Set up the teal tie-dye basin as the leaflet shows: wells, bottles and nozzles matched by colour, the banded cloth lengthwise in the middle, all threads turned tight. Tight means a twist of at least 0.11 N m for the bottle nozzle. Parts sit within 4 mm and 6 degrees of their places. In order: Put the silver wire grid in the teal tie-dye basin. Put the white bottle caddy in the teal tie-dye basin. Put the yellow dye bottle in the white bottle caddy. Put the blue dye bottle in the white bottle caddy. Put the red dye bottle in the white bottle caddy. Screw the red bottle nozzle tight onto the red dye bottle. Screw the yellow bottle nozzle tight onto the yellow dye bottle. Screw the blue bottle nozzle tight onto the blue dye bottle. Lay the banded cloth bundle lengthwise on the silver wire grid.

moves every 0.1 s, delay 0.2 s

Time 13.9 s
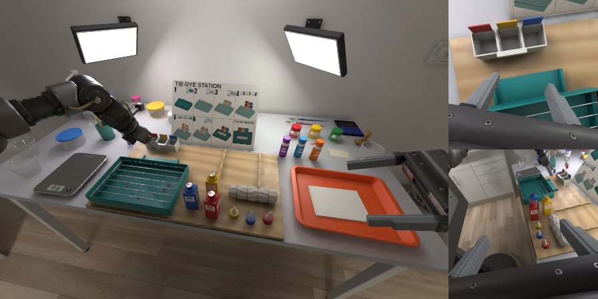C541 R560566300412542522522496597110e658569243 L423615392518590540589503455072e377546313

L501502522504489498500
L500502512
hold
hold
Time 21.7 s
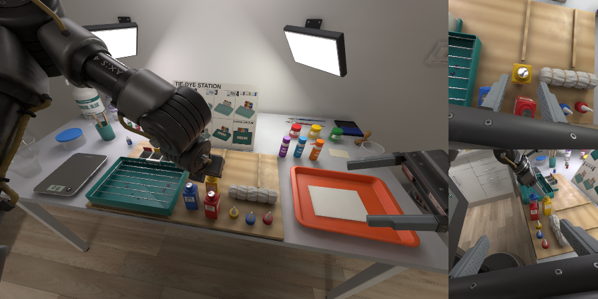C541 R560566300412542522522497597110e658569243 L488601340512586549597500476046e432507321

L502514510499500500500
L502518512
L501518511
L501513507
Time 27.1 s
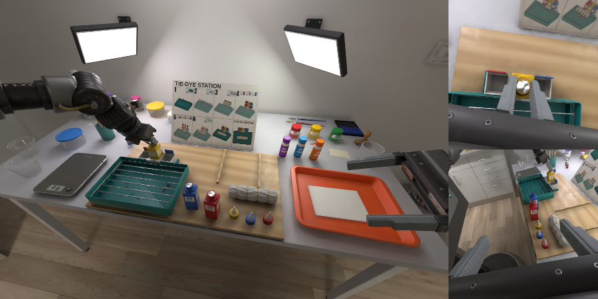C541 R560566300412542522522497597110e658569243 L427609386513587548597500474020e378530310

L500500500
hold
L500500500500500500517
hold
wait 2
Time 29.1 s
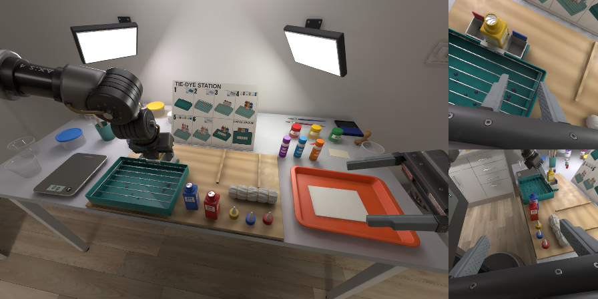C541 R560566300412542522522497597110e658569243 L448603359497588547600500508046e398515316

L537497457501482501500e586466491
L534498459501483501500e580475485
L529498466500488501500e560485486
L523498474500493500500
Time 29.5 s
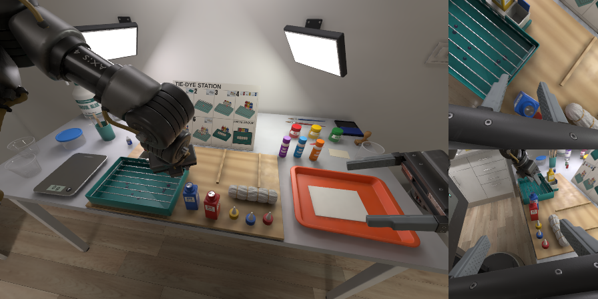C541 R560566300412542522522497597110e658569243 L464602341484588545594500535046e431501317

L512500486
L503501495499499500500
hold
hold
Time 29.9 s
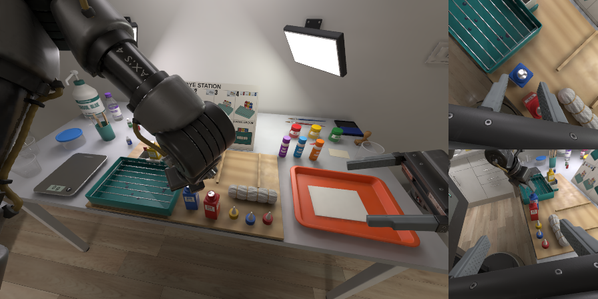C541 R560566300412542522522497597110e658569243 L474601330478587544589500546046e450496313

L498508504
L496516508
L495520510
L496518509
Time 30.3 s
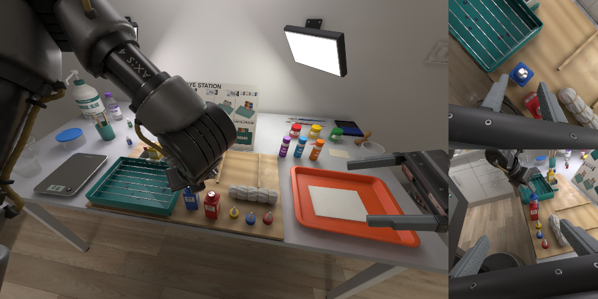C541 R560566300412542522522496597110e658569243 L474602331477587543589500546046e450498314

L497513506
L498508504
L498505503
L499503502
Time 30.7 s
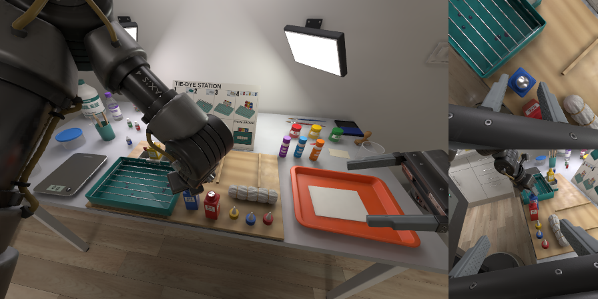C541 R560566300412542522522497597110e658569242 L472610334477587543589500546046e450504318

L500502501
hold
hold
L500499500500500500463
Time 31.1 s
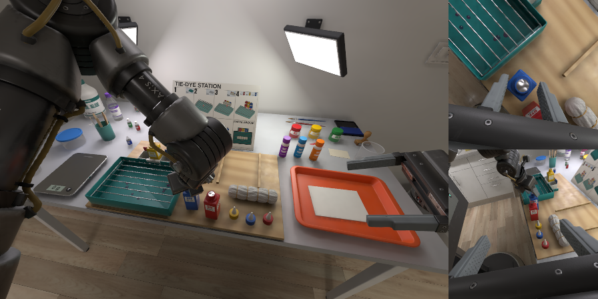C541 R560566300412542522522497597110e658569242 L472611335477587543589500546046e450506319

hold
hold
hold
hold
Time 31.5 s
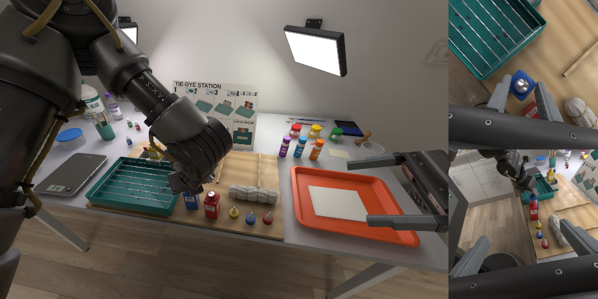C541 R560566300412542522522497597110e658569243 L472611335477587543589500546031e450506320

hold
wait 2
L500494499
L499487500
L498479502
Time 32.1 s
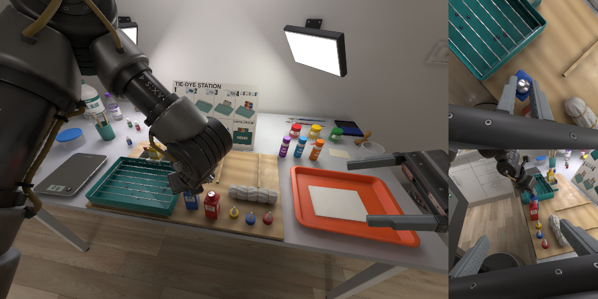C541 R560566300412542522522497597110e658569243 L472611335477587543589500546021e450506320

L497475503500501500500e485479488
L495475507e482481488
L492478512500501500500e478486492
L489483516500501500500e476491495
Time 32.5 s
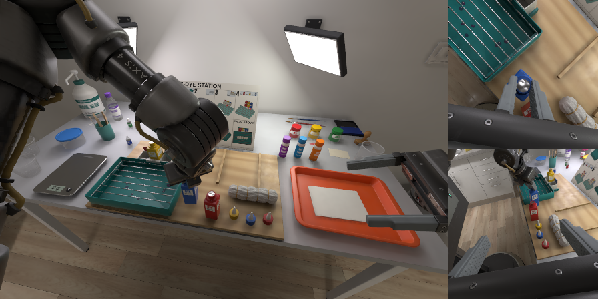C541 R560566300412542522522497597110e658569243 L471602336478587543589500545021e446500316

L486487520500502500500e475495498
L483490524e473500500
L481494527501502500500e473503502
L478498532501502500500
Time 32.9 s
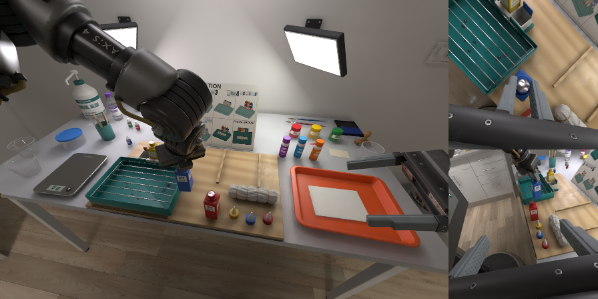C541 R560566300412542522522497597110e658569243 L466595344479588543590500543021e435495313

L475500538500502500500
L471502542500503500500
L469504544501503500500
L469504545501503500500
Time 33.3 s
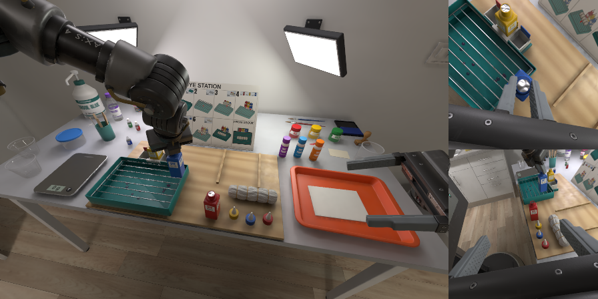C541 R560566300412542522522497597110e658569242 L455594359480588544591500541021e423499315

L471503544501503500500e472523506
L476503537501502500500
L482503527e486517505
L491501514
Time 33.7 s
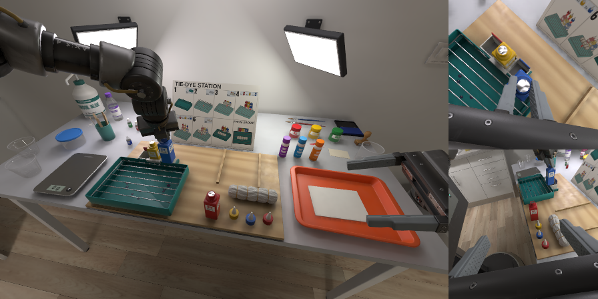C541 R560566300412542522522496597110e658569242 L444596375482588545593500537021e410507317

L497499504
L500499500500501500500
hold
hold
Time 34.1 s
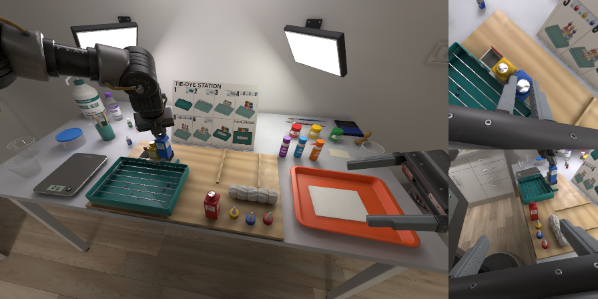C541 R560566300412542522522497597110e658569242 L438597383483587546593500536021e406512318

L502505501
L503509501
L502512501
L501513501
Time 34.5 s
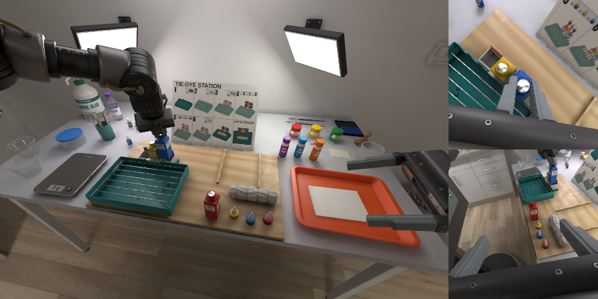C541 R560566300412542522522497597110e658569243 L439598383483588545593500535021e406512319

L500517500500499500500e500514507
L500519500e497520508
L500516500500500500500e497517506
L500511500
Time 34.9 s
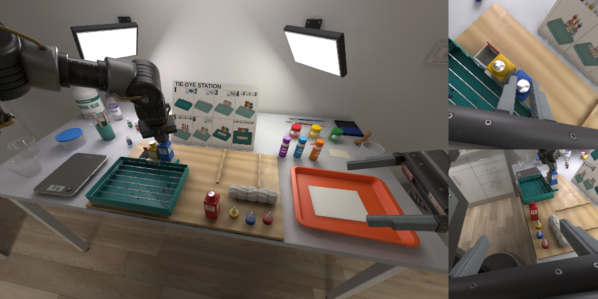C541 R560566300412542522522497597110e658569243 L439605383482587545593500536021e407517321

L500507499
L500504499
L500502500
hold
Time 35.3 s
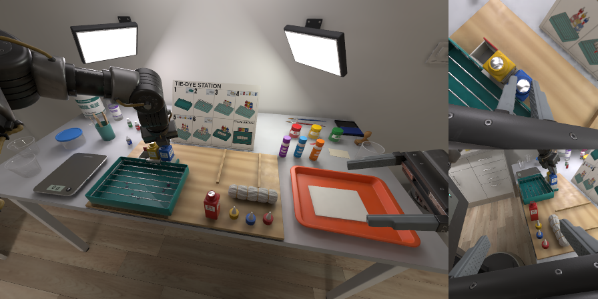C541 R560566300412542522522497597110e658569243 L439609383482587545593500536021e406521323

hold
L500500500500500500517
hold
hold
hold
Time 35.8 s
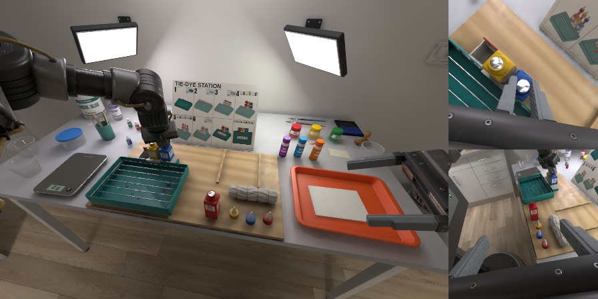C541 R560566300412542522522497597110e658569243 L439609383482587545593500536023e406522323

hold
hold
L501494496
L503488492
L509488486
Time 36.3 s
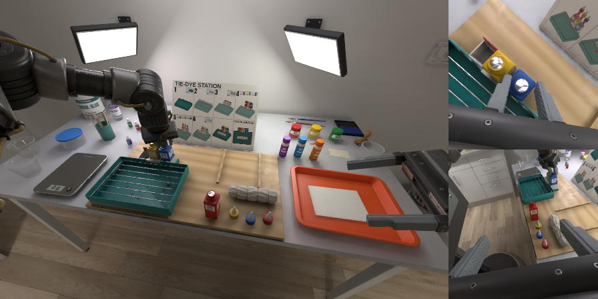C541 R560566300412542522522497597110e658569243 L439609383482587545593500536038e406522323

L515492480
L523494472500499500500
L530496466500499500508e525485501
L533496462500499500500e535477498
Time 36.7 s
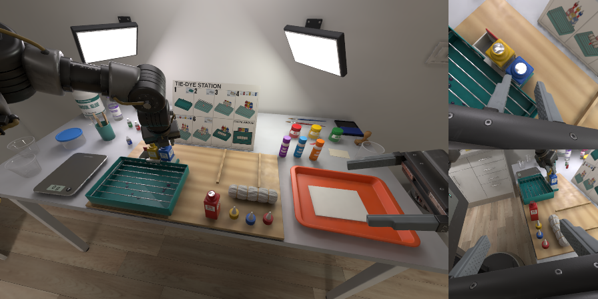C541 R560566300412542522522497597110e658569243 L444605376482587546593500536038e407518322

L533497460500498500500e539478497
L533498460e543478495
L534498461499499500500e547477492
L533498461499498500500e546482491
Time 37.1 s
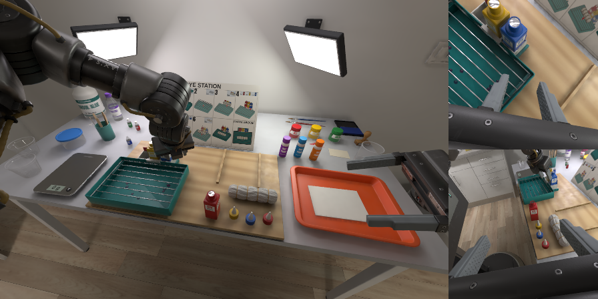C541 R560566300412542522522497597110e658569243 L459603360481587546592500538046e420510322

L534497460e546486490
L534497461500499500500e550482483
L533498461500499500500e551483480
L533498461499498500500e546489481
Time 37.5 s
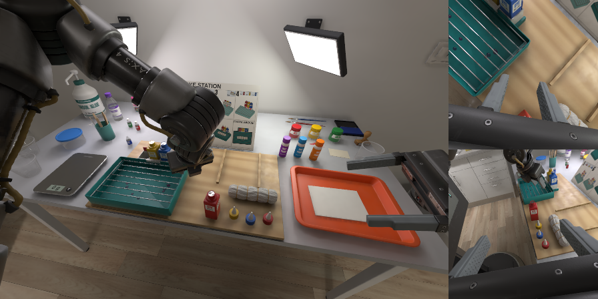C541 R560566300412542522522497597110e658569243 L474602343480587545592500540046e441502318

L532498462e542493481
L526499468
L519499478
L510499488
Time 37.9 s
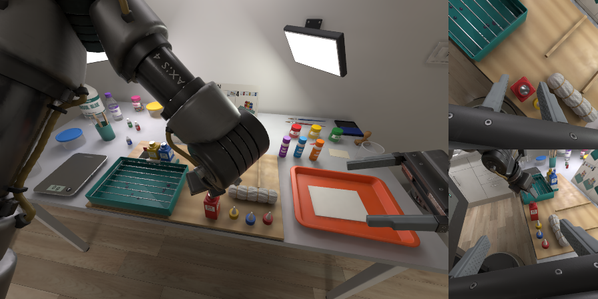C541 R560566300412542522522497597110e658569243 L488601326479587545591500542046e462496310

L503500496
hold
hold
L498508505
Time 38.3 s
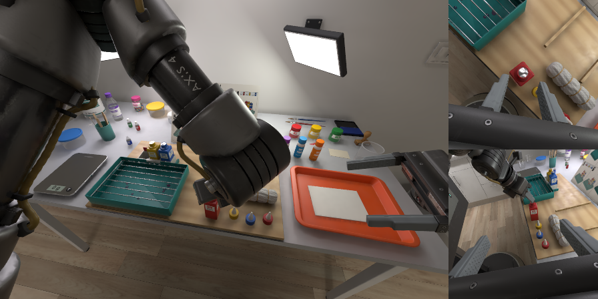C541 R560566300412542522522497597110e658569243 L492601322479587545591500542046e468496306

L496516509
L496519511
L496517510501499500500
L497513507
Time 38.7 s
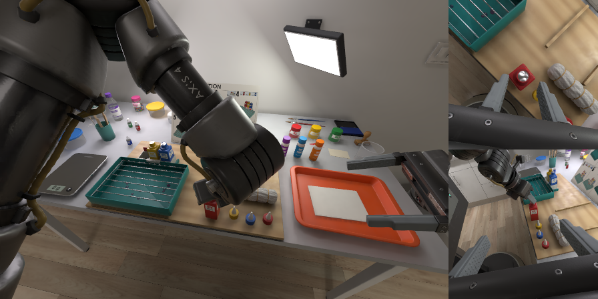C541 R560566300412542522522497597110e658569243 L491606324479587544591500542046e468499309

L498508504
L498505502
L498503501
L499502501
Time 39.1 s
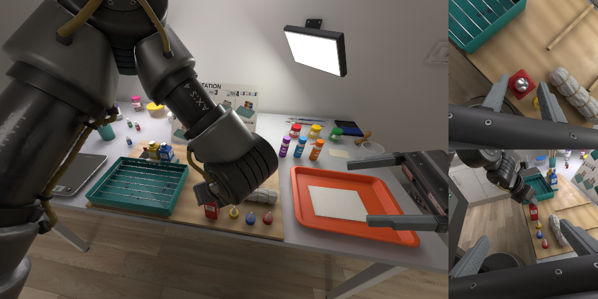C541 R560566300412542522522497597110e658569243 L490611327479587545590500543046e469504312

hold
hold
L500499500500501500463
hold
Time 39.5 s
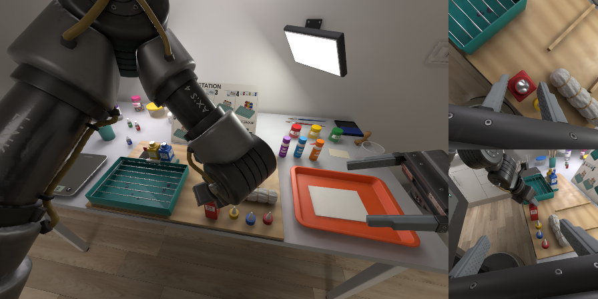C541 R560566300412542522522497597110e658569243 L489611328479587545590500543046e469505313

hold
hold
hold
hold
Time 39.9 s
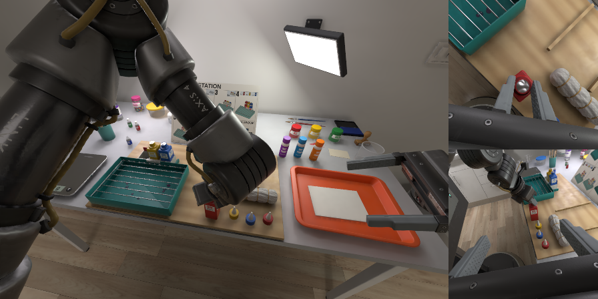C541 R560566300412542522522497597110e658569243 L489611328479587545591500542022e469505313

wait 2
L500494500
L499487500
L497482501
L493479503500499500500
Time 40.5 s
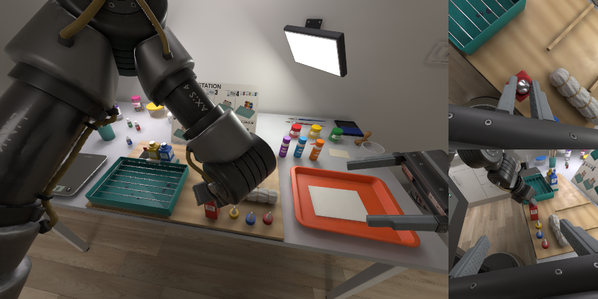C541 R560566300412542522522497597110e658569242 L489610328479587545591500542021e468504312

L487479506
L482482510500499500500e474485497
L476486514e470488499
L470489517500499500500e465492503
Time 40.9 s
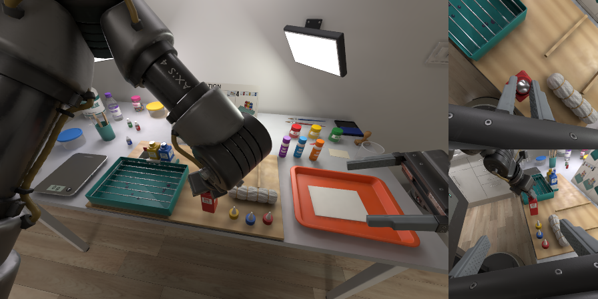C541 R560566300412542522522497597110e658569243 L486602329479587545590500543021e461497311

L464492520500498500500e460496506
L459495523e455500506
L455497525500499500500e450503505
L452498527500498500500e447505504
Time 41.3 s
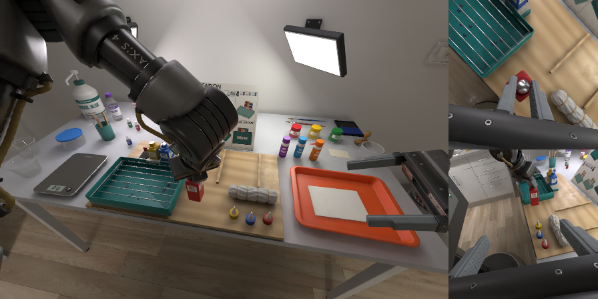C541 R560566300412542522522497597110e658569243 L474597336478587544590500544021e446494311

L451498527e447507501
L451499527501498501500e449509499
L451498528501498501500e450511496
L451498528500498500500e452511493
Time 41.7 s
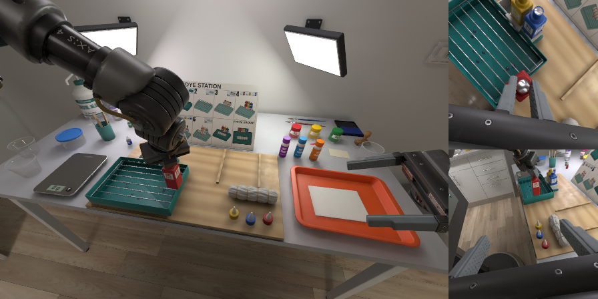C541 R560566300412542522522497597110e658569242 L453596347478587543589500546021e423496313

L451498527500498500500e455511491
L452498527e456518492
L455499526501498500500e459522494
L459499525
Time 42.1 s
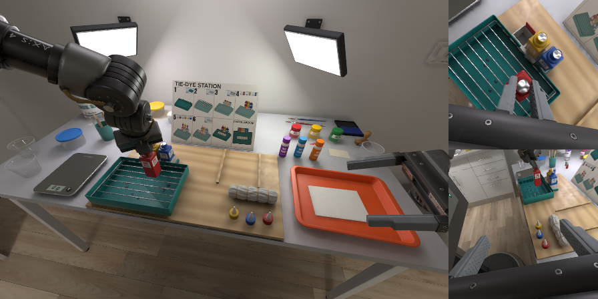C541 R560566300412542522522497597110e658569242 L431596359476587543587500549021e402501310

L471500526
L484500527501499501500e495513505
L496501528e503515511
L503502529
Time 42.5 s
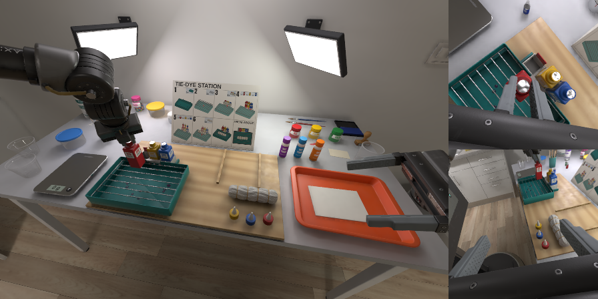C541 R560566300412542522522497597110e659569242 L414596370476587542586499550021e389509307

L505502528500500500500
L505501524
L504501514
hold
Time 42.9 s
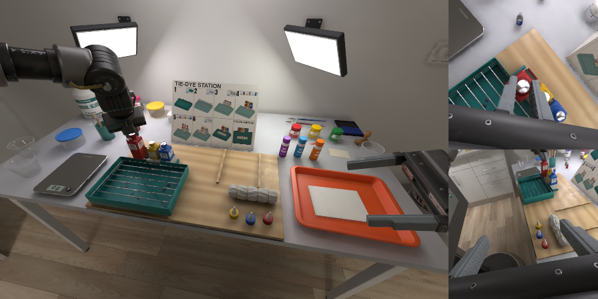C541 R560566300412542522522497597110e658569242 L413596382475587542586500551021e392514312

hold
hold
L501504502
L501508504500501500500e498509504
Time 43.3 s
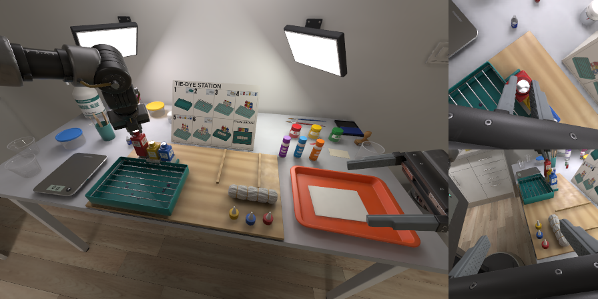C541 R560566300412542522522497597110e658569243 L414597386475587542586500551021e394515314

L501512503e497513505
L500514500e496513504
L499517499
L500518500
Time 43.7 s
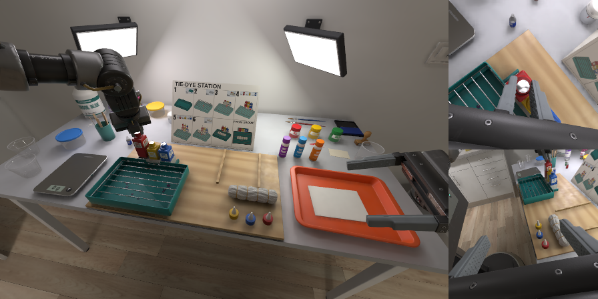C541 R560566300412542522522497597110e658569242 L414600387475587543586500550021e394518316

L500516500
L500511500
L500507500
L500504500
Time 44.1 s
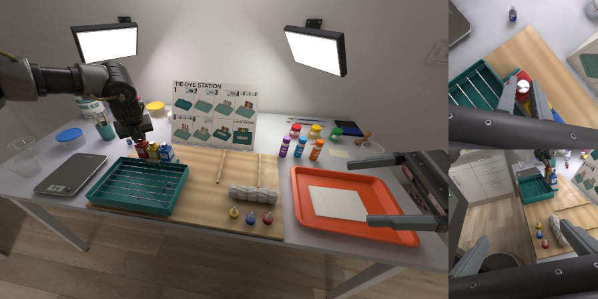C541 R560566300412542522522497597110e658569243 L414606387475587543586500550021e393523318

hold
hold
hold
L500500499500500500517
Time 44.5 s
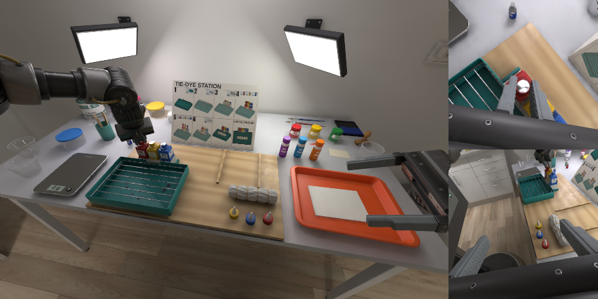C541 R560566300412542522522497597110e658569242 L414609387475587543586500550021e393524318

hold
hold
hold
hold
hold
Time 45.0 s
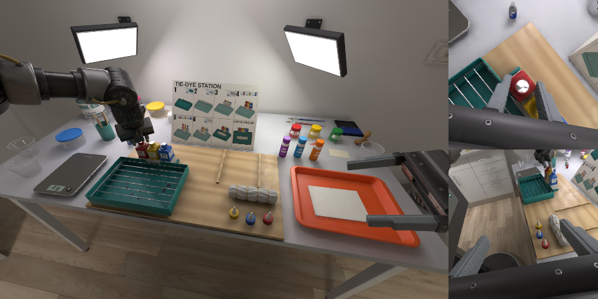C541 R560566300412542522522497597110e658569243 L414609387475587543586500550038e393524318

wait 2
L502493497
L504486494
L506481493500499499500
L508480493500498498500
L512483492500497496500
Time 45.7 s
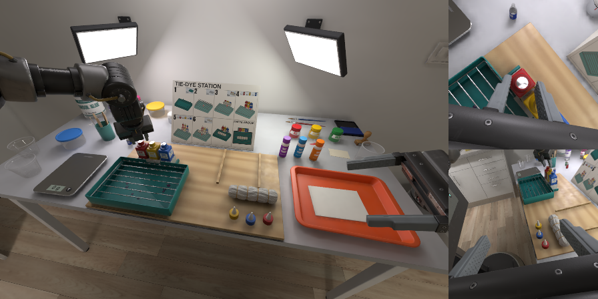C541 R560566300412542522522497597110e658569242 L416605385475587543586500550038e393523317

L518487491501496494506
L524492487501495492500
L529497485502494489500
L535501483503492487500e500498499
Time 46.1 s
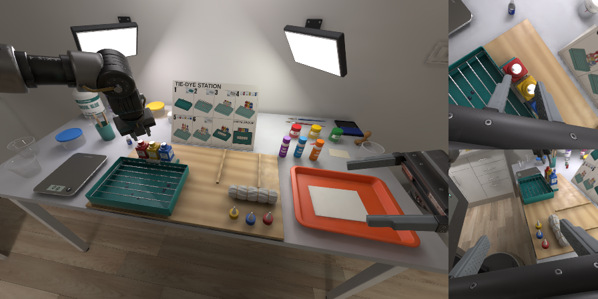C541 R560566300412542522522497597110e658569242 L422599382479588543583493555040e393518316

L540504481503491484500e501499500
L545507478503491482500
L548509476503490480500
L548510476502488481500
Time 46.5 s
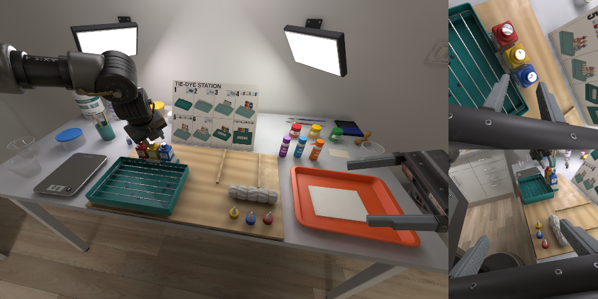C541 R560566300412542522522497597110e658569243 L438599374493589545572474564044e393518315

L548511476500487482500
L549511475498487484500e524504513
L548510475497486485500e530501513
L548510475495485486500e533504514
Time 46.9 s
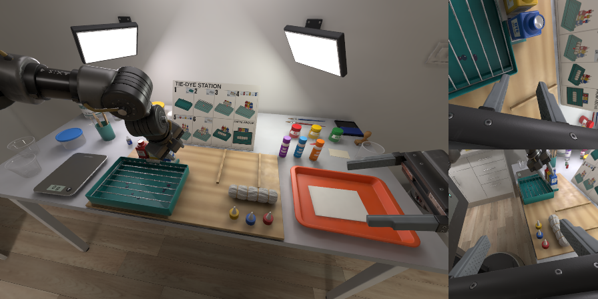C541 R560566300412542522522497597110e658569243 L459604364508588548550455574044e397521319

L547511475494485486500e535505513
L547511474494485486500e537505512
L547510474494485486500e539505510
L548511474492485487500e541506509
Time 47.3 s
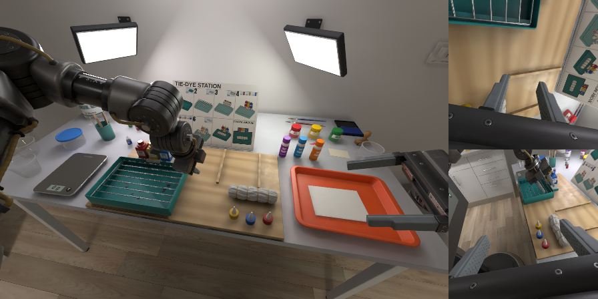C541 R560566300412542522522497597110e658569243 L478608355515588545526453584044e411523325

L547511474490485490500
L545511473487483495500
L544512472483482499500
L543511472481481503500
